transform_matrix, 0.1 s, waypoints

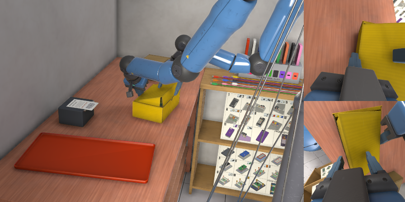R 500 -35 115, 24 7 -97, 93 27 25, 70. L 616 19 72, 16 -56 -81, -96 -27 0, 0. Base. Camera -335 1136 725, 56 -71 -43, -77 -64 4
right matrix: -0.278 0.931 0.237 0.500 0.960 0.270 0.069 -0.035 0.000 0.246 -0.969 0.115; gripper: 0.070
left matrix: 0.220 -0.962 0.162 0.616 -0.780 -0.274 -0.563 0.019 0.586 -0.002 -0.810 0.072; gripper: 0.000
base: 0.000 0.000 0.000

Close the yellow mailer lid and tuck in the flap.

right matrix: -0.276 0.931 0.239 0.479 0.961 0.268 0.068 -0.041 -0.001 0.248 -0.969 0.118; gripper: 0.073
left matrix: 0.210 -0.965 0.159 0.616 -0.782 -0.263 -0.565 0.019 0.587 -0.005 -0.809 0.072
base: 0.000 0.001 0.000
